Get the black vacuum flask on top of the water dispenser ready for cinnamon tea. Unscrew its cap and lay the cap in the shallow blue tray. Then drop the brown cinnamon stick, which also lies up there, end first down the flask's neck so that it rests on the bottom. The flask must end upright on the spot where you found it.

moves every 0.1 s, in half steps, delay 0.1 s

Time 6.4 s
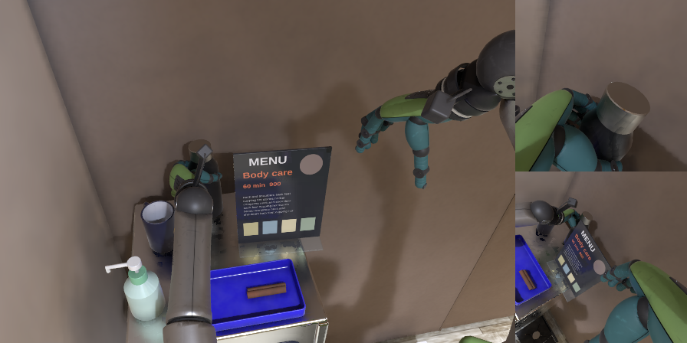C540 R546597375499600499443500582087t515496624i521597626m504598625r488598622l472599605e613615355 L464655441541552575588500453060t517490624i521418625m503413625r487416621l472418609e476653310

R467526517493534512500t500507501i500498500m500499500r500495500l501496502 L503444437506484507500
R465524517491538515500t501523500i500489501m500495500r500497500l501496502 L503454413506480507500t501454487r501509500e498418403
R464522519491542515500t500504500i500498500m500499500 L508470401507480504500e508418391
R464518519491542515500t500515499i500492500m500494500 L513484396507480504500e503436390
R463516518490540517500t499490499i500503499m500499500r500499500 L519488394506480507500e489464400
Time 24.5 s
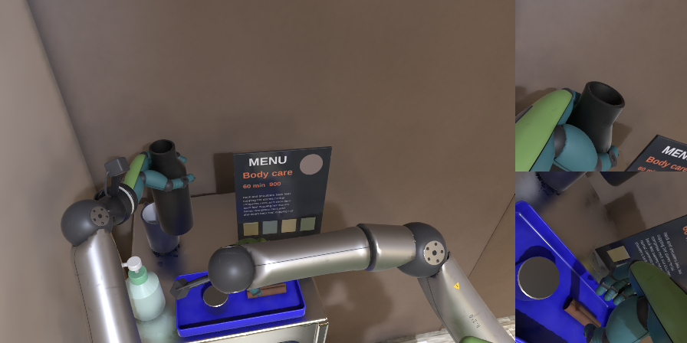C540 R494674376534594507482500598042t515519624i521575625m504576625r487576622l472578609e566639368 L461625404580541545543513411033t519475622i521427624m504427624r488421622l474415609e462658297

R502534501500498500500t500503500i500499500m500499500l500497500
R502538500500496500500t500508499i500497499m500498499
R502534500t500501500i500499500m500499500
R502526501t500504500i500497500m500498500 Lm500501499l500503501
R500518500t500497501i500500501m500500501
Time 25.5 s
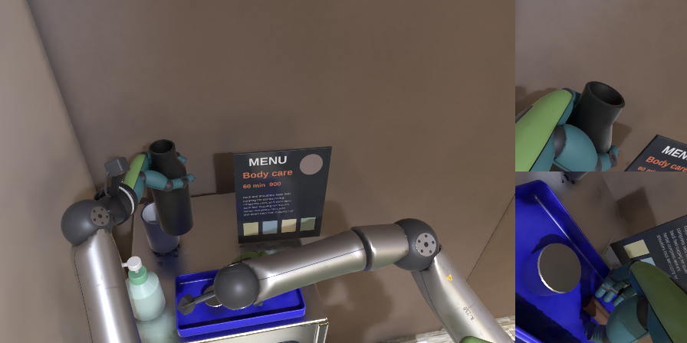C540 R495685376533594508480499598036t515521625i520572625m504573626r487573622l472575609e566643373 L461625404580541545543513411033t519475622i521427624m504427623r488421622l473414609e462658297

Rm500494500r500494500l500496500
Rt500505500m500494500r500494500l500495500
Rt500505500i500495500m500494500r500494500l500495500
Rt500505500i500494500m500494500r500494500l500495500
Rt500505500m500494500r500494500l500494500
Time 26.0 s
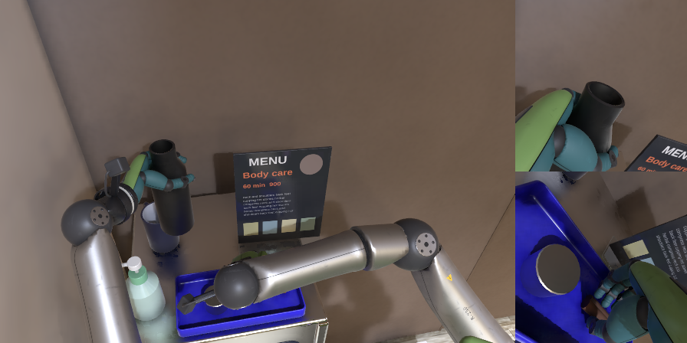C540 R495685377533594508480499598022t516529625i521569626m504563626r487562622l472567610e567643373 L461625404580541545543513411033t519475622i521427624m504427623r488421622l473414609e462658297

Rt499499499i500493499m500499499r500494499l500494500
Ri500492499r500494499l500494500
Rr500494500l500494500
Ri501494500l500494500
Ri501494500r501500500l501494500
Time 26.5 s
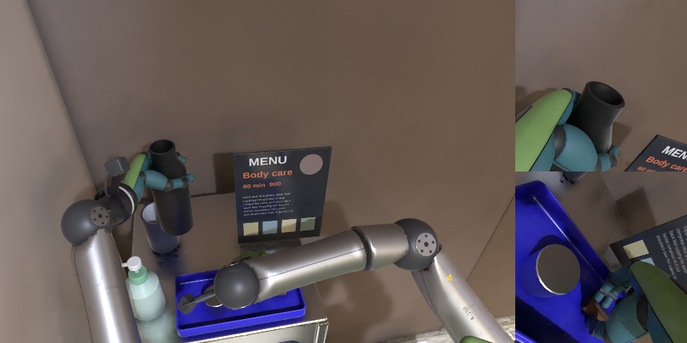C540 R495685377533594508480499598021t515527624i520563626m504562625r487554622l472558610e567643373 L461625404580541545543513411033t519475622i521427624m504427623r488421622l473414609e462658297

Rt500503500i500498499m500499500r500503499l501501500
Rt501509498i500496498m500498499
Rt502514497i500493497m500497499
Rt502514496i500491497m500496498r500499500
Rm500495499
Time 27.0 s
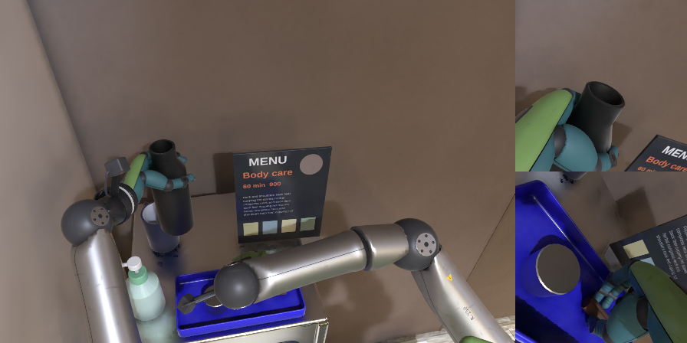C540 R495685377533594508480499598018t515530624i521563625m504562625r487557621l473558610e567643373 L461625404580541545543513411033t519475622i521427624m504427623r488421622l473414609e462658297

hold
Rt501512497
Rm500495498r500499500
hold
R500502498 L500500498
R500484498 L501504489498494500500
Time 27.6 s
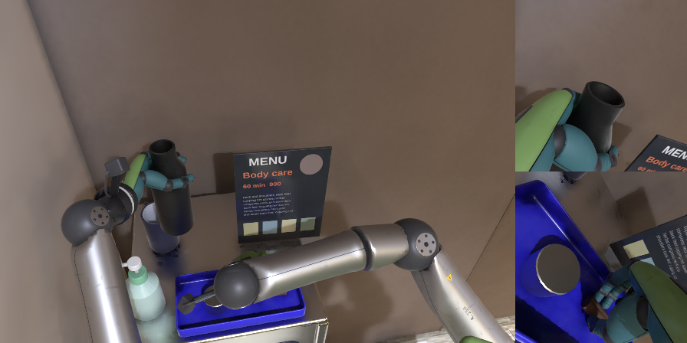C540 R495685377533594508480499598018t515530624i521563625m504561625r487555621l473558610e567643373 L461625404580541545543513411033t519475622i521427624m504427623r488421622l473414609e462658297

R500460498499500502500 L505514480498486500500
R498430500498502515500t500509498i500493499m501497499r500501500 L508536475500476502500
R495410505496504532500e535466491 L507556478501470504500
R491400513494506543500e548454486 L506558482500472502500
R487398514496506549500e548458488 L506544484500478500500
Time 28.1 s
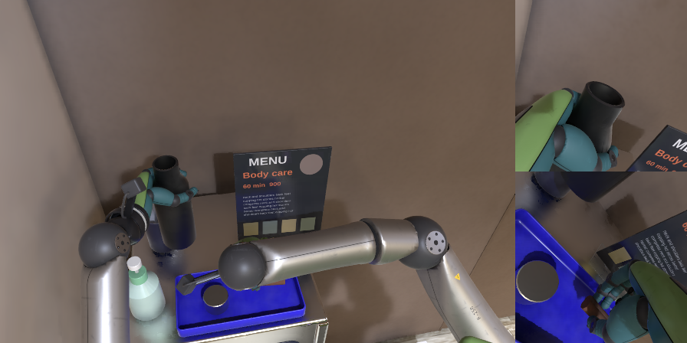C540 R494672377522597505481499598018t515529624i521562626m504562625r487555621l473558610e570638372 L461633400571542557557513419033t519475622i521427624m504427623r488421622l473414609e453661281

R483400515496506550500e543472497 L504524491
R482402517496506550500e535480501
R482402517496506550500e531484500
R481402515496506549500t501512497r500499500e525486500
R477404516496506549500t502513496i499493497m500496498
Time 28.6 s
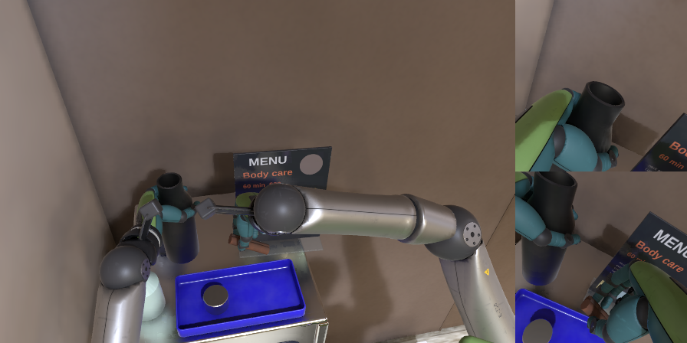C540 R487642381472596501489496599018t515529624i521562626m504562625r487555621l473558610e582630370 L462639399565541564565513425033t519475622i521427624m504427623r488421622l473414609e451661273

R473406517498506548500t502514496i499492497 L500500500
R469410516497506546500
R465410515497506544500
R459414519499506544500
R454418522499506544500 Lt501472492m500499500r501505499l501502500
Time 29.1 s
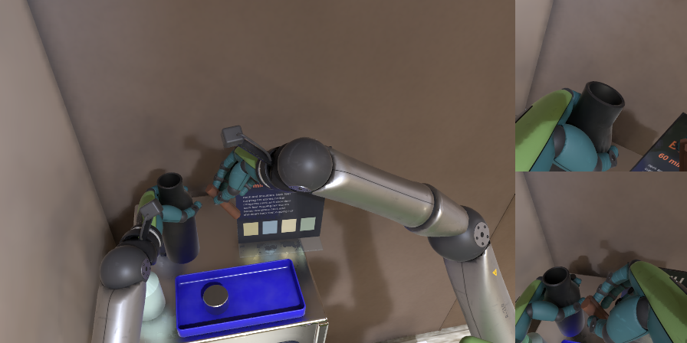C540 R478618385438579500495497600018t515530624i521562626m504562625r487555621l473558610e581629367 L462639399565542564565513425033t519475622i521427624m504427623r488421622l473414609e451661273

R448422523497506544500
R442430523499506544500
R441450521499506544500 Lm500501500r500506499l501503500
R447474520500506539500
R465500515499504529500
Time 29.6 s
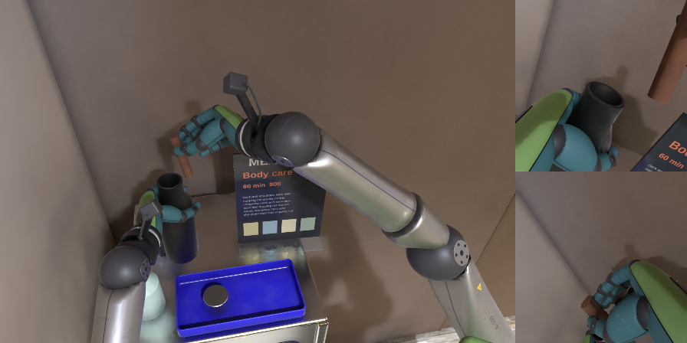C540 R463598391412548502502499600017t515530624i521562626m504562625r487555621l473558610e570631360 L462639399565542564565513425033t519475622i521427624m504426624r488421622l473415609e451661273

R483520504499502519500 Lr501505499l500504501
R496520501t501511497i500492498e526498529
Rt501509498i500494498m500497499r500501500
hold
R500500500500500500500
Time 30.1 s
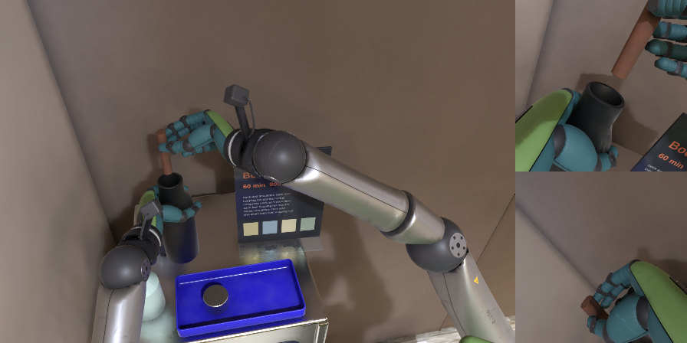C540 R458599393406534503504500600018t515529624i521562626m504562625r487555621l473558610e572633365 L462639399565542564565513425033t519475622i521427624m504427624r488421621l473415609e451661273

hold
R500506502
R499514504
R498522507
R498524509
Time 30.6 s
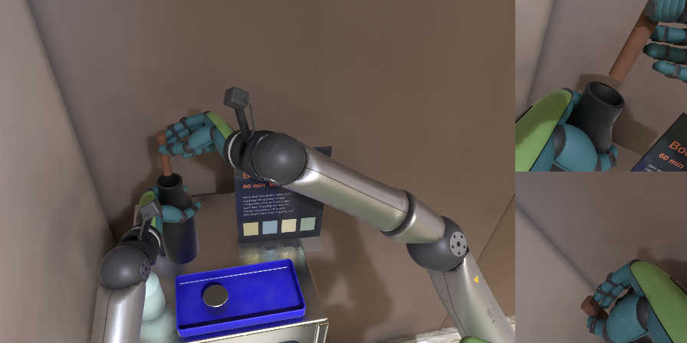C540 R458601394406534503504500600018t515529624i521562625m504562625r487555621l473558610e573633367 L462639399565542564565513425033t519475622i521427624m504427624r488421621l473415609e451661273

R497524505
R498526500 Lt503472493r500506499l500503500
R500526500
R500526500
R500522498
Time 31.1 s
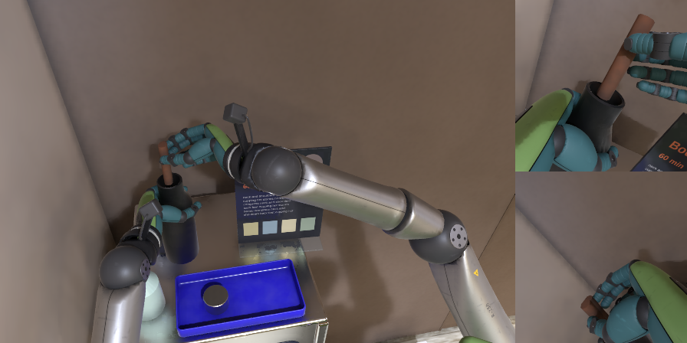C540 R457608395406534504504500600018t515529624i521562625m504562625r487555621l473558610e576635372 L462639399565542564565513425034t519476623i521427624m504427624r488421621l473415608e451661273

R500514500 Lt502472492r500505499l501504501
R502508500
hold
hold
R500498500 Ll501503500
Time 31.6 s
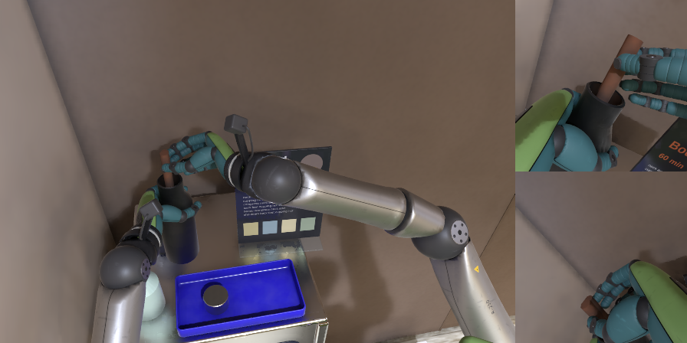C540 R457611394406534503504500600018t515529624i521562625m504562625r487555621l473558610e577635373 L462639399565542564565513425033t519475623i521427624m504427624r488421621l473415609e451661273

Rt501508498i500496499
Rt500503500i500498500m500499500
Rt500499500i500501500m500501500
Rt500499500i500501500m500501500r500502500l500502500
Rt500498500i500502500m500502500r500503500l500503500
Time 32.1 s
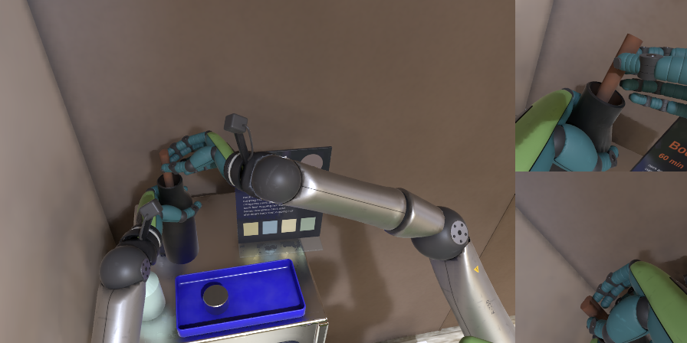C540 R457611395406534503504500600021t515527625i521563626m504563625r487556621l473559610e577635373 L462639399565542564565513425033t519475623i521427624m504427624r488421621l473415608e451661273

Rt500498500i500503500m500503500r500503500l500504500
Rt500495500i500506500m500507500r500507500l500507500
Ri500507500m500507500r500510500l500509500
Rr500511500l500509500
Rr500508500l500507500
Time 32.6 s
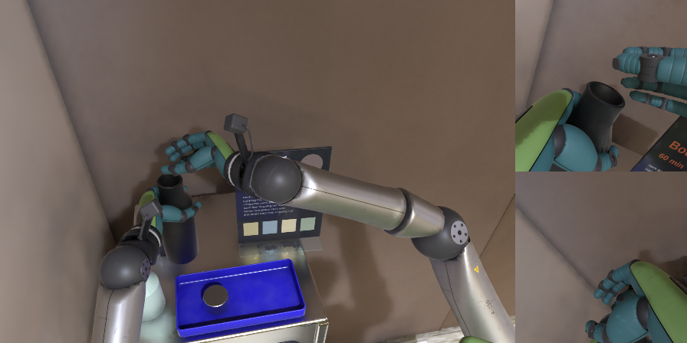C540 R457611395406534503504500600034t515522625i521571626m504571626r487567621l473570610e577635373 L462639399565542564565513425033t519475623i521427624m504427624r488421621l473415608e451661273

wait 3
Lr501506499l500504501
hold
hold
R514480499t500496500i500504500m500505500r500505500l500505500e511488493
R531460498t500490500i500510500m500510500r500510500l500510500e520482489 L502498501500498500500
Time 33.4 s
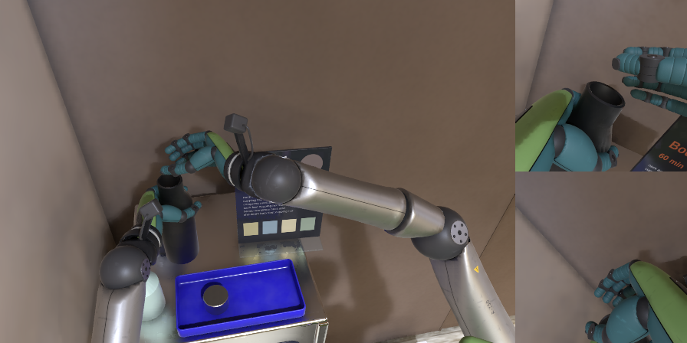C540 R457611395406534503504500600035t515522625i521572626m504571626r487572621l473573610e577635373 L462639399565542564565513425033t519475623i521427624m504427624r488421621l472415609e451661273

R548440496499502502500t500488500i500512500m500512500r500512500l500510500 L512500515500498498500
R561428497499502504500l500507499 L521502536499496496500
R566422500499500504500l500504499 L526510563498492490500e522480546
R564422500499498502500 L527514584497490488500e532478562
R553434499500498500500 L520520594498488492500e537482575
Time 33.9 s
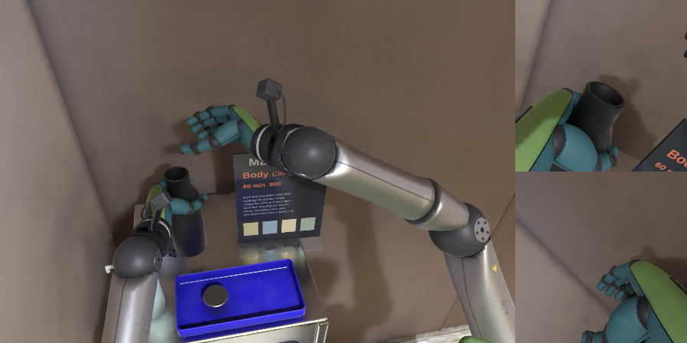C540 R470595394405532504504501600059t514510625i521584626m504584626r487584621l473586609e584629371 L465640406565539566568510427033t519475623i521427624m504427624r488421621l472415609e453659278

R539448498501498498500 L510522598500486498500e543488580
R523466494501500496500 L505520600501484504500e551492586
R511482493 L505518600500484508500e558496591
R505492495502500500500 L506516596500484508500e564502591
R502498500502500500500 L507516585502486510500e562508581
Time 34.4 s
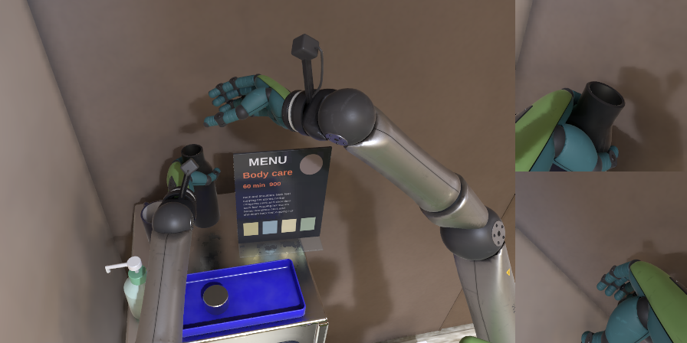C540 R479582393406534503504501600060t515509625i521584626m504584626r487585621l473587609e586626366 L468646436555539573577509437033t519475623i521427624m504427624r488421621l472415609e469657306

L504522559502490508500
L502528534501492504500
L499518513500494502500
L501506504
hold
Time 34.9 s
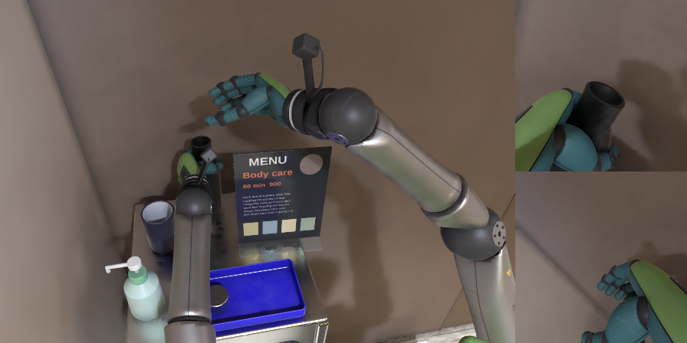C540 R479582393406534503504500600060t515509625i521584626m504584626r487585621l473587609e586626366 L469652447548540578581513443033t519475623i521427624m504427624r488421621l472415609e475659314

hold
L500508500l501503500
L500516500
L500520500
L500520498
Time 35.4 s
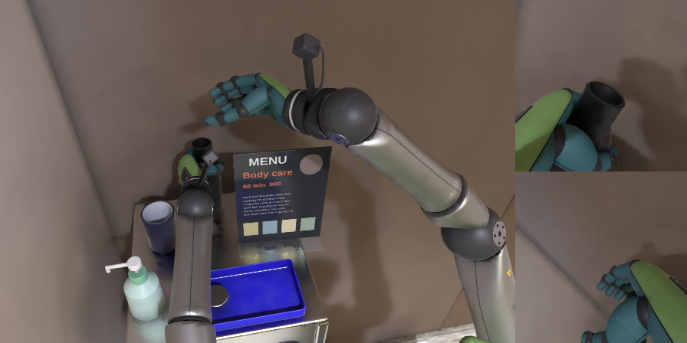C540 R479582393406534503504500600060t515509625i521584626m504584626r487585621l473587609e586626366 L469654448548540578581514443033t519475623i521427624m504427624r488421621l473415608e474659314

L500516498
L500510498
hold
hold
hold
Lt500486497i499508499r500503499l500502500
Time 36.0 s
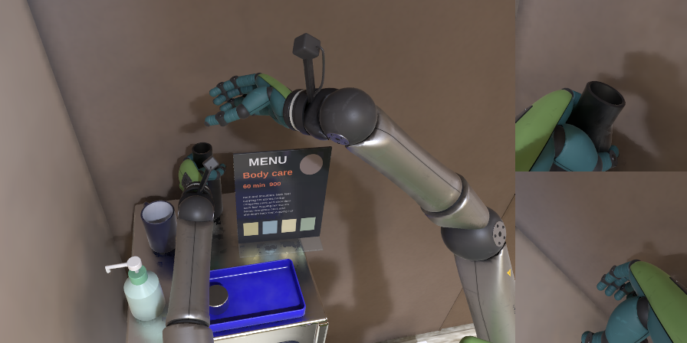C540 R480582393406534503504500600060t515509625i521584626m504584626r487585621l473587609e586626366 L469656447548541578581514443033t520475623i521426624m504427624r488421621l473415608e473660313

L499502502t499500500i500501500r500501500l500499500
Lt500501500i500499500m500499500r500499500
Lt500501500i500499500m500498500r500498500l500498500
L500502500i500498500m500497500r500497500l500498500
Lt500501500i500498500m500496500r500497500l500497500
Lt498510501i500491501m500491501r500492500l500494500
Lt496520501i500483501m500486501r500487500l500492498
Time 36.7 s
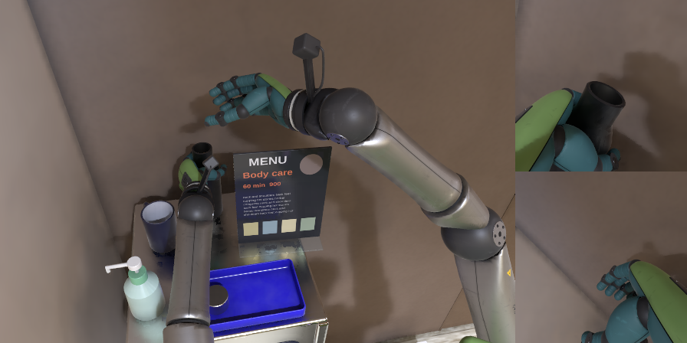C540 R480582393406534503504500600060t515509625i521584626m504584626r487585621l473587609e586626366 L469656447548541578581514443043t520480623i521422624m504423624r488417621l473411608e473660313

Lt495526500i500480500m500482501r500486500l500490496
Lt497519500i500486501m500483501r500486500l499490495
Li500493500l499494497
Lt500502501r500497500l500499500
Ll500501501
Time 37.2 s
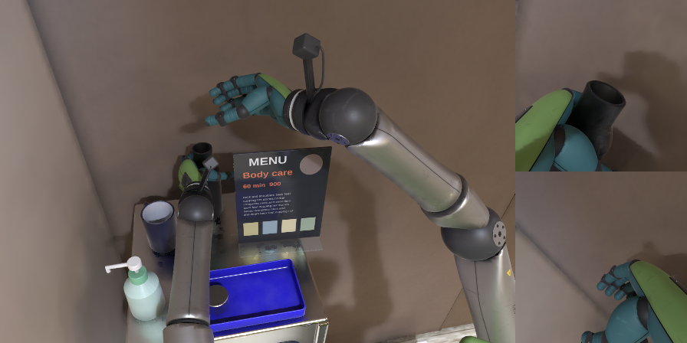C540 R480582393406534503504500600060t515509625i521584626m504584626r487585621l473587609e586626366 L469657447548541578581514443093t515508624i521399625m504401626r488398622l472398603e473660313

L500498498t500501500i500498500m500498500r500499500l500500501
L490486486t500504499i500495500m500494500r500495500l500497498
L478468470
L465450451
L456440439e473478451
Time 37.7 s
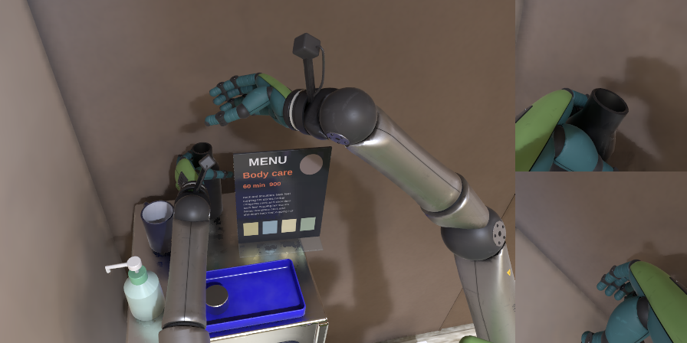C540 R479582393406534503504500600060t515509625i521584626m504584626r487585621l473587609e586626366 L466652443548541578581514443096t515511623i521395625m504394626r488393622l473398604e470658308

L450436432e472478445
L448442426e469484444
L446458423e464492439
L446472423e463498435
L455482435
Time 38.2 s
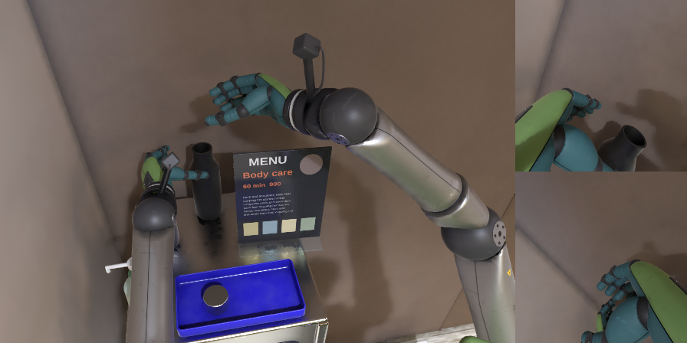C540 R480582393406534503504500600060t515509625i521584626m504584626r487585621l473587609e586626366 L454638426548541578581514443096t515512623i521396625m504394626r488393622l473398604e463654296

L470488454
L486494477
L494498493
L500500500
hold
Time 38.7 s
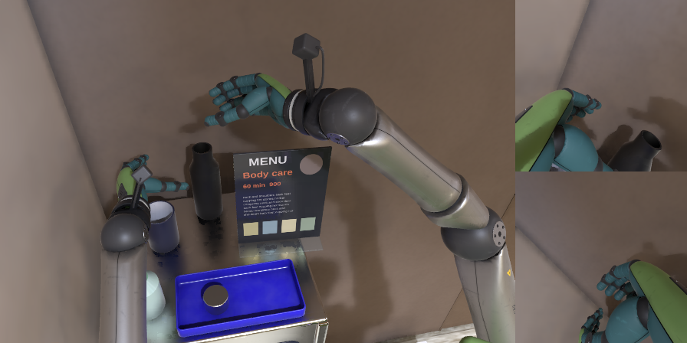C540 R479582393406534503504500600060t515509625i521584626m504584626r487585621l473587609e586626366 L446635415548541578581514443096t515512623i521396625m504394626r488393622l473398604e458655287

hold
hold
hold
hold
hold
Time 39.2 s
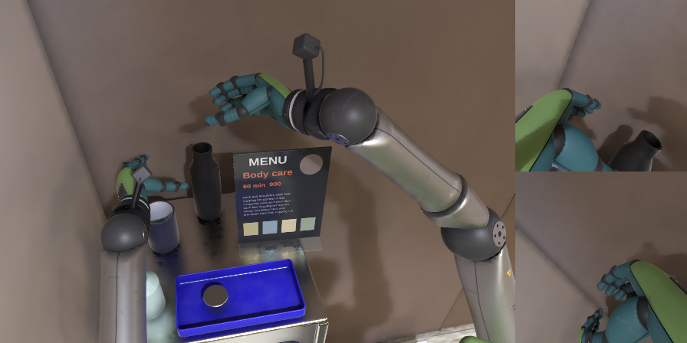C540 R479582393406534503504500600060t515509625i521584626m504584626r487585621l473587609e586626366 L446636415548541578581513443096t515512623i521396625m504394626r488393622l473398604e458655287

hold
hold
hold
hold
hold
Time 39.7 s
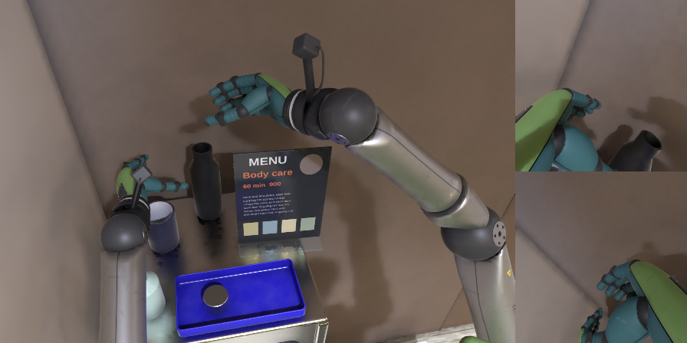C540 R479582393406534503504500600060t515509625i521584626m504584626r487585621l473587609e586626366 L446636415548541578581513443096t515512623i521396625m504394626r488393622l473398604e458655287

done
